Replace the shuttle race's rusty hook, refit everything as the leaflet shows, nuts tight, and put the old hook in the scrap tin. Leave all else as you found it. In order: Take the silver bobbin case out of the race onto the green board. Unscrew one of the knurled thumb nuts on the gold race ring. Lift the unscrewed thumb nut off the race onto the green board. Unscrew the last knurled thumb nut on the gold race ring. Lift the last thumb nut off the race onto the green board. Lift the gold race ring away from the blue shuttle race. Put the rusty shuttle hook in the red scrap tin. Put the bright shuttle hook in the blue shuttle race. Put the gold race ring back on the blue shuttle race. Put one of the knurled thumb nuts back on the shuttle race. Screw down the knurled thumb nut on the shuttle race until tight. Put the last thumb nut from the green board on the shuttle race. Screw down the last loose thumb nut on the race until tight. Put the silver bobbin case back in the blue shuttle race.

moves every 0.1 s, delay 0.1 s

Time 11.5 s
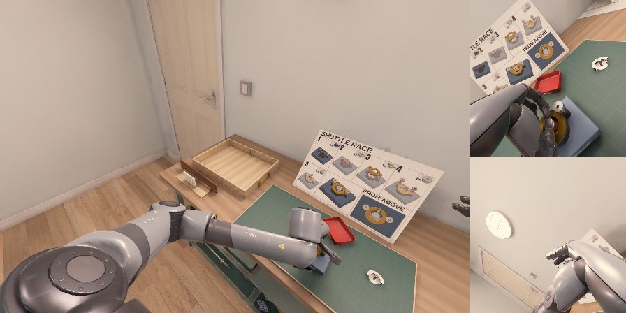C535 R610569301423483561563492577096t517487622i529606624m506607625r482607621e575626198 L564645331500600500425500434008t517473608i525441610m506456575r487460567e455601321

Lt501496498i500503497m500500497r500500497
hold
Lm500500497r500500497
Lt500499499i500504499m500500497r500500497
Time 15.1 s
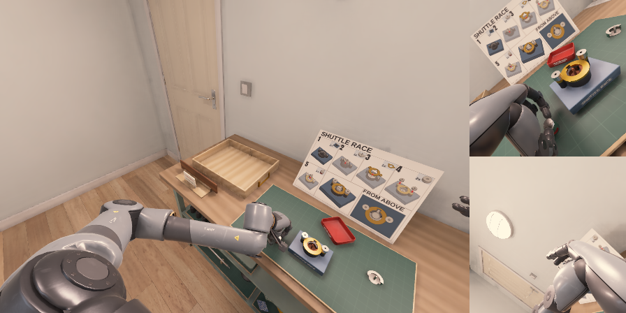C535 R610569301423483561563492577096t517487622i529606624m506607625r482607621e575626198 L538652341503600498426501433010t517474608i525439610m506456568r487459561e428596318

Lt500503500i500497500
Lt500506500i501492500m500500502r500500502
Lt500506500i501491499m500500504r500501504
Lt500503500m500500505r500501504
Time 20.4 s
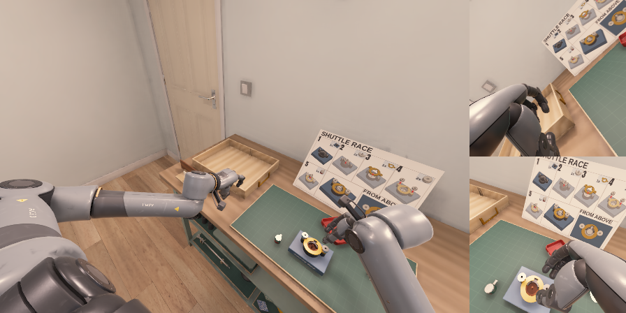C535 R570626327465594503569523569030t517524624i526570625m506570625r487540567e585618229 L497628376512594533436533430020t517479608i526428609m506456575r487460566e397568305

R500501497495506475500e504492515
R500499496497505480500
R500497497499504485500
R501497498499502490500
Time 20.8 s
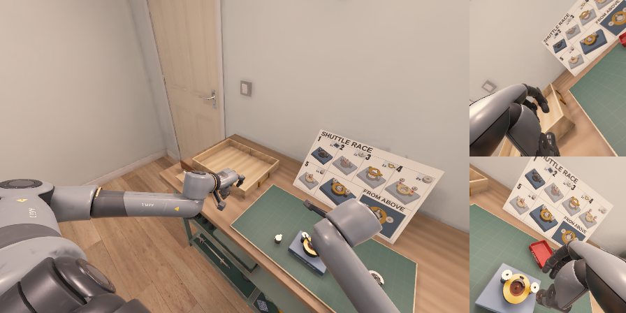C535 R571626326495600500579503562030t517524624i526570625m506570625r487540567e587616234 L497628376512594533436533431020t517479608i526428609m506456575r487460566e397568305

R501498499499501495500
hold
hold
hold
R498508502501499500500
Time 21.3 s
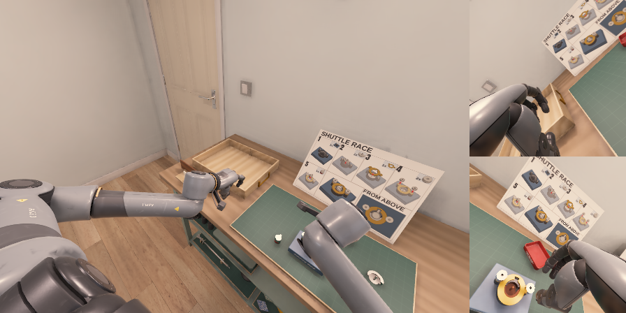C535 R572625326500600500579500561030t517524624i526570625m506570625r487540567e587615235 L497628376512594533436533431020t517479608i526428609m506456575r487460566e397568305

R497516504
R497522504500499500500
R497524505
R497524504500499500500
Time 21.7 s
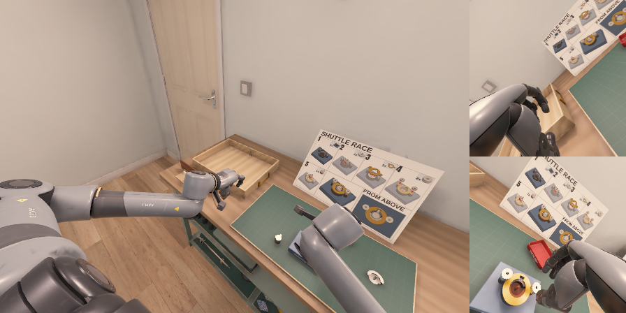C535 R570634328500600500578500562030t517524624i526570625m506570625r487540567e586617233 L497628376512594533436533431020t517479608i526428609m506456575r487460566e397568305

R498522502
R499517500
R500511499
R500506500
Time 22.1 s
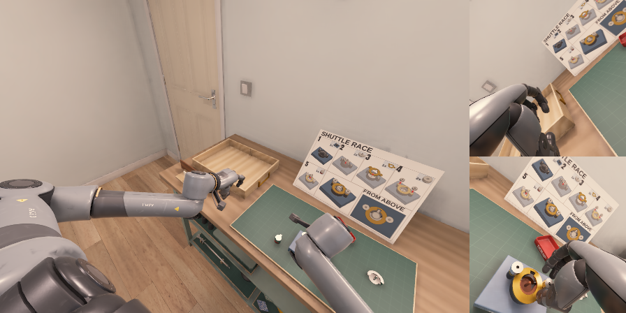C535 R570640328500600500578500562030t516524624i526570625m506570625r487540567e585618231 L497628376512594533436533431020t517479608i526428609m506456575r487460566e397568305

hold
hold
R501505500500499500500t501499500
hold
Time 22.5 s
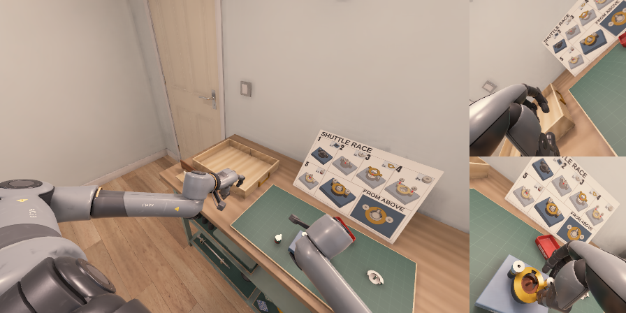C535 R570640329500600500578500563030t516524623i526570625m506570625r487540567e585618232 L497628376512594533436533431020t517479608i526428609m506456575r487460566e397568305

hold
R501501499
R501499499
R502498497500502499500t501499501
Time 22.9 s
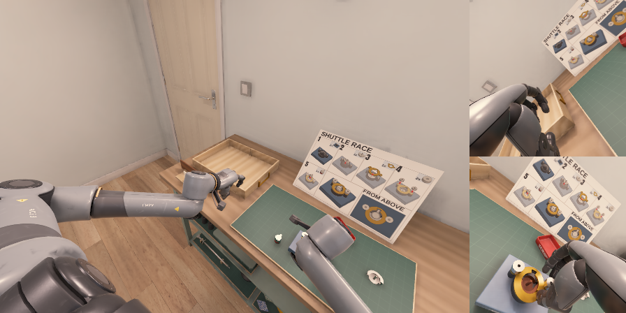C535 R570640328499600500577500563030t517524623i526570625m506570625r487540567e585618231 L497628376512594533436533431020t517479608i526428609m506456575r487460566e397568305

R503498495t500502501i500497500m500497500
R502499496t500508500i499491500m500491500
R501500498500499500500i499493500m500494500
R500500500t501513497i500494498m500495498r500500499
